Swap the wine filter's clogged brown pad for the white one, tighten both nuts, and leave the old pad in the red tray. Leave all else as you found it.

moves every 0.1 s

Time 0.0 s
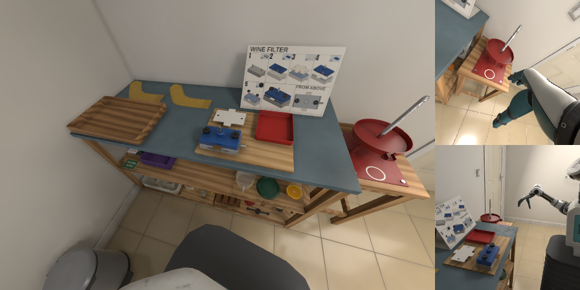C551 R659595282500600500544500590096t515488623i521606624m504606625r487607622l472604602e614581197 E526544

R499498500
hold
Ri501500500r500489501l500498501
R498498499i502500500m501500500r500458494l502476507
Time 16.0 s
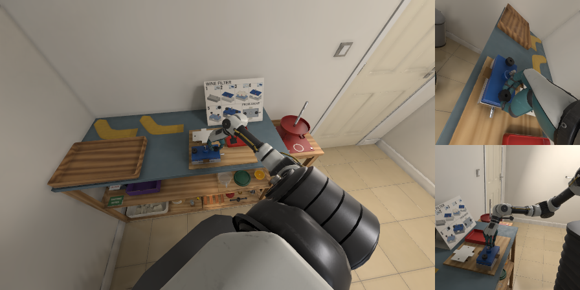C550 R497661382500600501400500506023t513528624i524566625m506565624r490543556l478542551e559612312 E459550

R498498495499493500500
hold
hold
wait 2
Rt505518495i498491498m500494498
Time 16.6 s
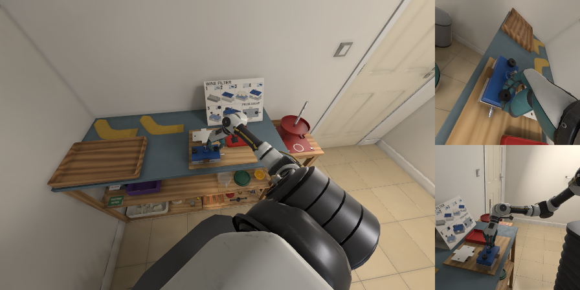C550 R496661382500600501400500502023t513528624i524566625m506565624r490543556l478542551e558612313 E459550

R498498495499504500500t500502500i500499500m500499500
R498498496499519500500t500498500i500502500m500502500
R499499496499537500500t501497500i501504500m500504500
R500499497499548500500t502495499i500507500m500507500r500499502l500499501
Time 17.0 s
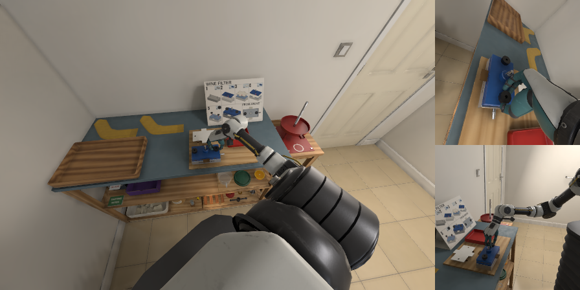C550 R496661382500600501405500531031t513523624i524569625m506568624r490543556l478542551e562613310 E459550

R501500498499551500500t503496500i500504500r500498504l501498503
R501500499499553500500m501503501r500499503l501497504
R500501500500554500500t501500500r500499506l501499505
R500501500500556499500t500501500
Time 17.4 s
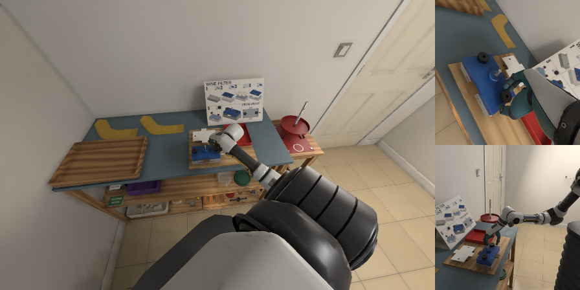C550 R496661382499600500445499583038t515520624i524572625m506572625r490541562l479539556e559621299 E459550

R500500500500558499500r500499504l500499503
R500500499500560499500m500501500r500500502l500500502
R500500499500560499500r500500502l500500502
R500500499499560499500
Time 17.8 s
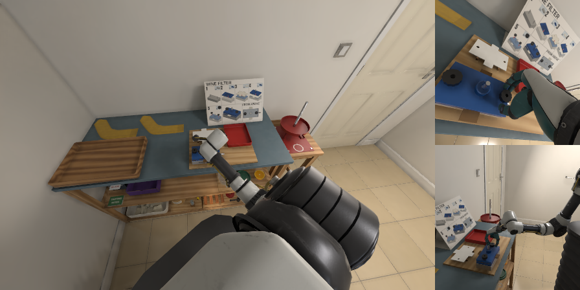C550 R497661382498600500517500599037t515520624i524572625m507573625r490540565l478539559e538630291 E459550

R500499499499560499500
R500499499499560499500
R500499499500560498500
R500499499499560498500
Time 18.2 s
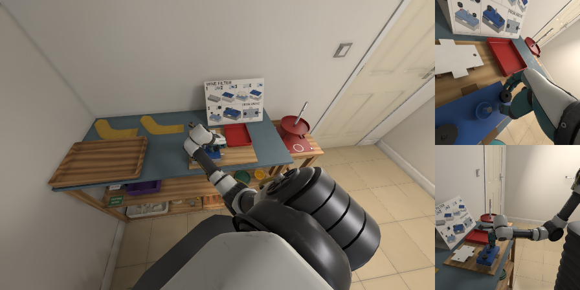C550 R497661383498600500575502567037t515521624i524572625m507573625r490540566l478539559e518627296 E459550

R500498498499560498500
R500497498499552498500
R500497497500532498500
R500497497500513499500
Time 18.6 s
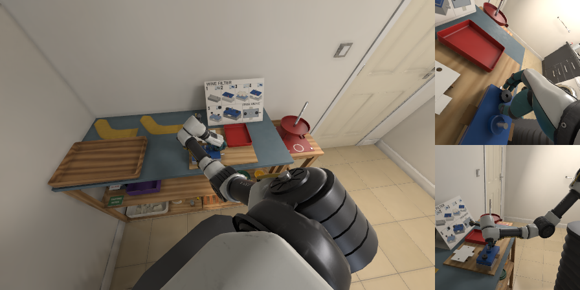C550 R497662382500600500600500507037t515521624i524572625m507573625r490540566l478539559e507619308 E459550

hold
R500497498
Rt500503500i500497500m500497500
Rt500504500i500495500m500495500
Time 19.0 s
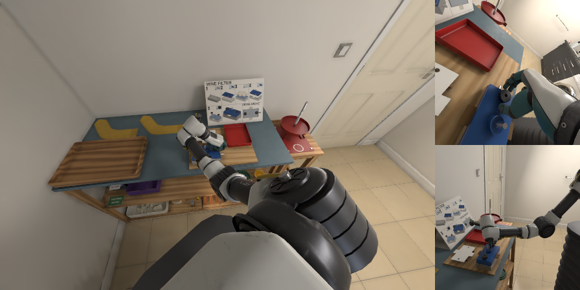C550 R497661382500600500600500506034t515522624i524571625m506572625r490540566l478539559e506618308 E459550

Rt500504500
Rt500503500i500495500m500495500
Rt500503500i499500500m500496500
Rt500503500i500501500m500499500
Rt501506499i499496499m500497499
Rt501515496i499491498m499493497r500500497l501500497
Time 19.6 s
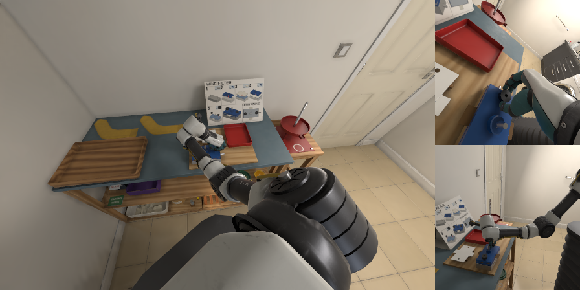C550 R497661382500600500600500506027t515526624i524568625m507567625r490540566l478539559e506618308 E459550

R500498499500499500500
R500499499500483500500t502516496i499491498m500492497r500500497
R500498499500463500500m500492497r500500497l501501498
R500498498501447500500t502518495i499490497m500491497l501501498
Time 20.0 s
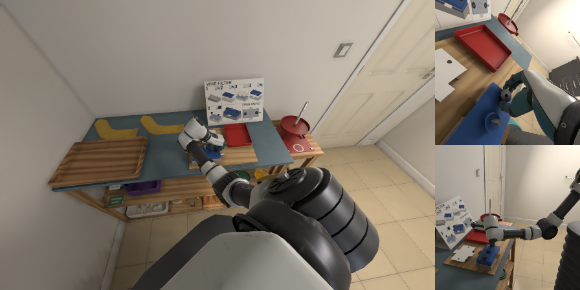C550 R497661382500600499594501535025t515527624i524567625m506566625r490540561l479540556e509622304 E459550

R500498499501442500500t502520494i499488497m500490497r500500497l500500498
R500498499501442500500t501517495i499489497m500491497r500501497l500500498
R499498499500442500500l500500498
R499498499500442500500t501516495i499491497m499492497r500501497l500501498
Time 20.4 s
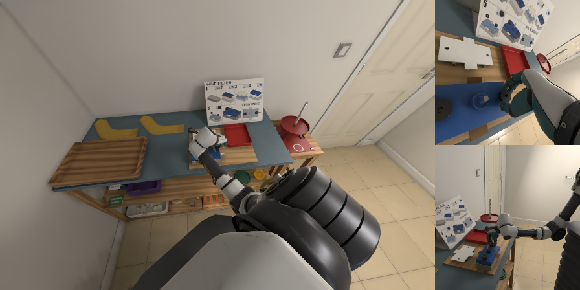C550 R497661383500600499543501590024t515527624i524567625m506566625r490541558l479540553e524629293 E459550

R499498499501442500500l500501498
R499498499501441500500
R499498499500442500500m500492497r500501499l500501499
R499498499500442501500
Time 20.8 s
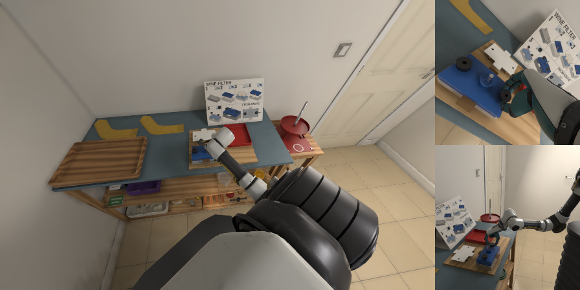C550 R497661383501600500469500595025t515527624i524567625m506566625r490542556l478541551e546628293 E459550

R499498498500444501500t502519495i498489498m500491497r499502499
R499498498500445501500t503522493i498488497m500489496
R499498498499447500500t503524492i498487496m500488495
R499498498499449500500
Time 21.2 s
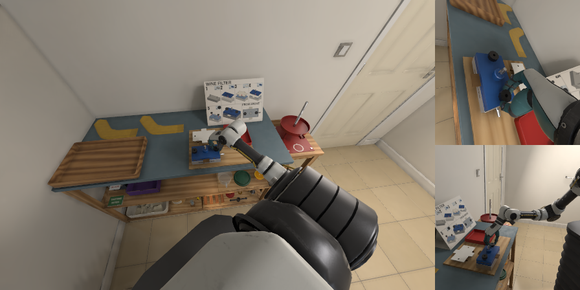C550 R497661382501600500414501551024t514527624i523566625m506566625r489543556l478542551e562617303 E459550

R499498498499450501500
R499498498499453501500
R499498498499470501500
R499498497500486501500t503520494i499489497m500491496
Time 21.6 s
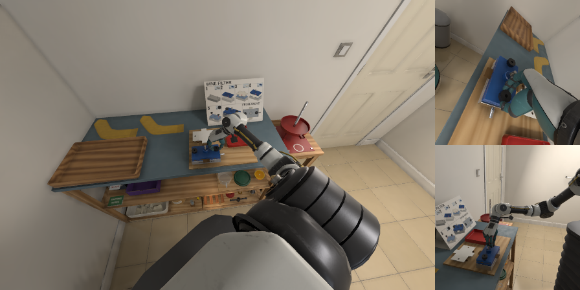C550 R497661382500600500400500503024t514527624i523566625m506565625r489543556l478542551e559612313 E459550

R499498497t502518495i499491498m500492497
Rt503521494i499489498m500491497
Ri499489497
Rt501511497i499495498m500495498
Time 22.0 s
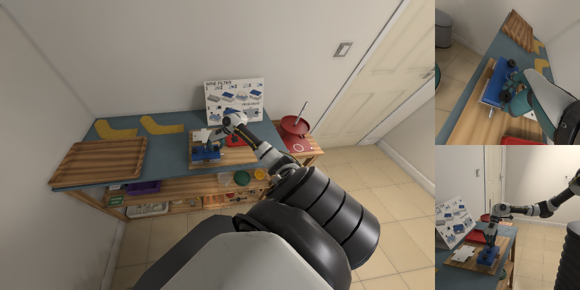C550 R497661382499600501400499502024t514526624i524566626m507566625r489543556l478542551e558612314 E459550

R499498497499501499500t501500500i500501500m500500499
R500498498499513499500t500498500i500503500m500502500
R500499498500531500500t500496500i500505500m500504500
R500499498501545500500t501496500i500505500m500506500r500498502l500499502
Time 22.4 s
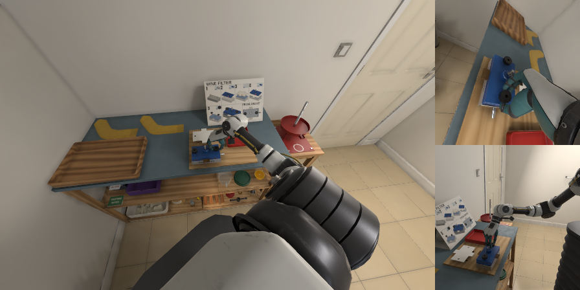C550 R497661382500600500403500525032t514523624i524570625m507569625r489543556l478542551e561612312 E459550

R500499498501550500500r500499504l500499503
R499498499500551500500r501497504l501498506
R499499499500553500500t501500500r500499505
R498498500501555500500r500500504l500500503
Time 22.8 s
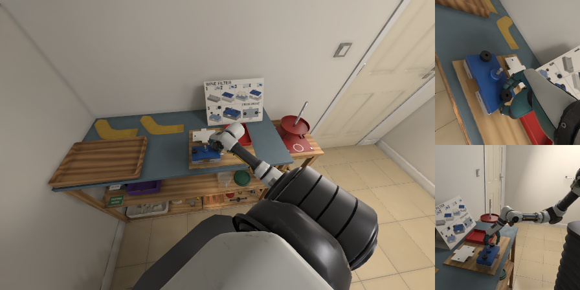C550 R497661382500600499440501580037t515521624i524572625m507573625r490540562l478539557e560620300 E459550

R498498500501557500500r500500504l500500502
R499498500501559499500r500499503
R499499499501560499500r500500502l501500501
R499498499501560499500l501500501
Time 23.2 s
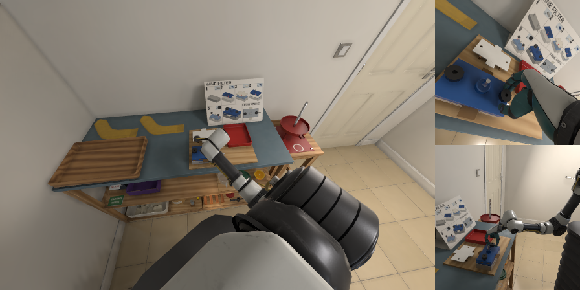C550 R497661382499600499510501599037t515521624i524572625m507573625r490540565l479540559e540629292 E459550

R499498500501559499500r500500501
R499498500500560499500
R499498500500560499500
R499497499500560499500
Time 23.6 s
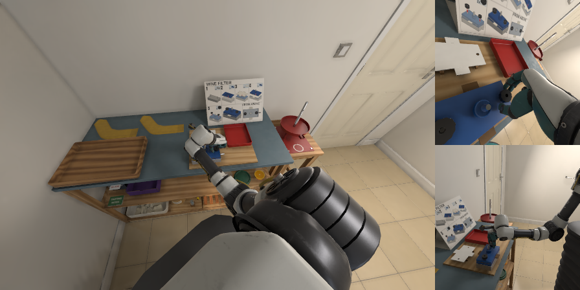C550 R497662382499600499576502564037t515521624i524572625m507573625r490540566l479539559e519628296 E459550

R499497499500559498500
R500497499500557498500
R500497499500540498500
R501496499501519499500
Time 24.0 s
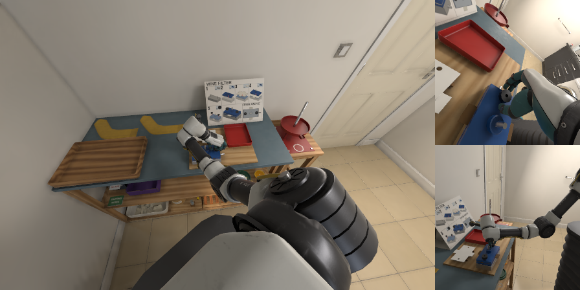C550 R497661382500600500600500508037t515521624i524572625m507573625r490540566l479539559e507619307 E459550

R500497498
hold
R500498498500500500500
Rt500505500i500495500m500496500
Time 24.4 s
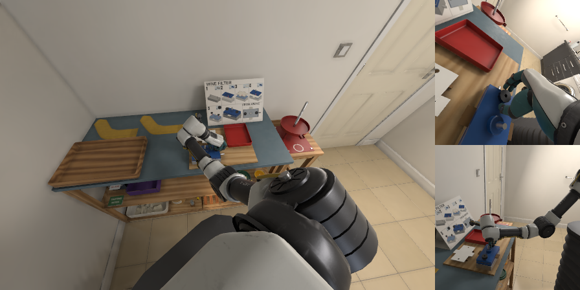C550 R497661382500600500600500506037t515521624i524572625m507573625r490540566l479539559e506618308 E459550

hold
Ri500495500m500496500
Rt500504500i500496500m500496500
Rt500499500i500499500m500501500
Rt501508498i499495499m500497499r500500499l500500499
